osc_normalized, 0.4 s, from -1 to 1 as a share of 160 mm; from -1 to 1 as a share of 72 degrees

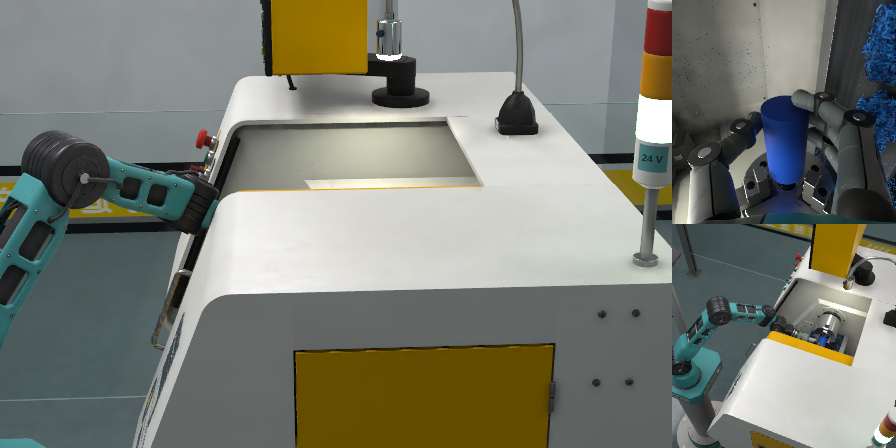R 649 276 1149, 91 3 -41, -41 -5 -91, 34, tips 0 -24 121, 19 13 121, 0 25 123, -19 25 123. Camera 529 -1418 1871, 5 94 -35, 100 -5 -1

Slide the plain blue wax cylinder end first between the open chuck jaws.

[0.000, 0.057, -0.011, 0.000, 0.000, 0.000, 0.64, 0.000, 0.000, 0.000, 0.000, 0.000, 0.000, 0.000, 0.000, 0.000, 0.000, 0.000, 0.000]
